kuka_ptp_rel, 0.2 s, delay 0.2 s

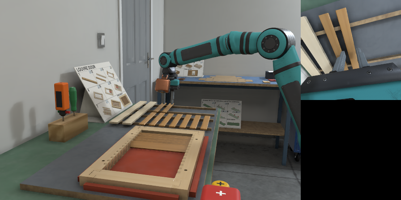R joints 38 21 83 0 76 -118, 688 -496 65, 1 0 -100, -98 19 -1, 33. Camera 662 1038 387, 8 -98 -20, -100 -8 0

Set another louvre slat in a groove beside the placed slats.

PTP_REL {A1 -0.01, A2 0.33, A3 0.61, A4 -0.23, A5 -0.41, A6 0.06}
